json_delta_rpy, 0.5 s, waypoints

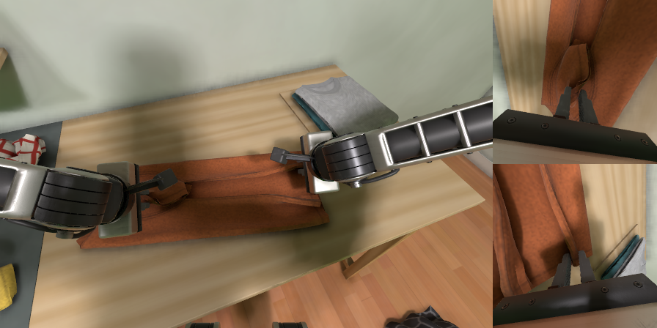R 453 -130 827, 57 8 -82, 81 11 58, 16. L 355 206 845, 49 7 -87, -86 -11 -50, 15. Base. Head 0 52. Camera 115 0 1263, 62 0 -79, 0 -100 0

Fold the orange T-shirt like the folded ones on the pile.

{"right": {"position": {"x": -23.5, "y": -3.2, "z": -0.1}, "rotation": {"roll": -1.3, "pitch": 8.3, "yaw": -0.1}}, "left": {"position": {"x": -22.0, "y": -3.4, "z": -1.3}, "rotation": {"roll": -1.2, "pitch": 7.3, "yaw": 0.4}}}
